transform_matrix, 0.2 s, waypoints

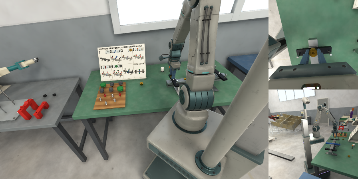R 299 -262 940, 0 0 -100, 74 -68 0, 27. Base. Camera -33 451 1451, 56 -54 -63, -74 -66 -9
matrix: 0.676 0.736 0.003 0.299 0.736 -0.676 -0.003 -0.262 0.000 0.004 -1.000 0.940; gripper: 0.027
base: 0.000 0.000 0.000

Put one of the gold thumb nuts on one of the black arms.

matrix: 0.677 0.736 0.003 0.295 0.736 -0.677 -0.003 -0.267 0.000 0.004 -1.000 0.939; gripper: 0.017
